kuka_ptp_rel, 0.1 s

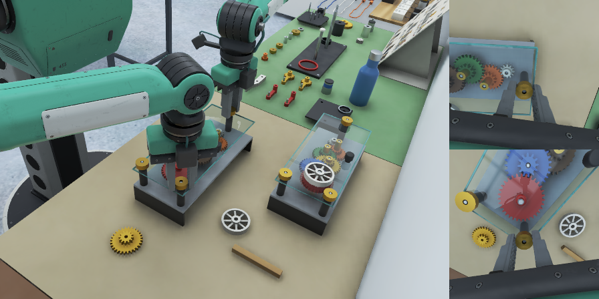R joints 96 43 -95 107 -86 87 106, 561 -184 108, -1 0 -100, 67 74 -1, 24. L joints 90 30 -89 111 90 -91 -106, 514 70 108, 1 0 -100, 12 99 0, 24. Torso joints 507. Base. Camera 843 -570 605, -35 67 -65, 85 52 9

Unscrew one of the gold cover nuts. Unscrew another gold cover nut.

R: PTP_REL {A1 0.88, A2 -0.05, A3 -0.63, A4 -0.07, A5 0.67, A6 -0.19, A7 -11.98}
R: GRIP(0.0)
L: PTP_REL {A1 0.75, A2 -0.13, A3 -0.36, A4 -0.16, A5 0.68, A6 -0.05, A7 11.86}
L: GRIP(0.0)
SET_torso({t1 -3.3})
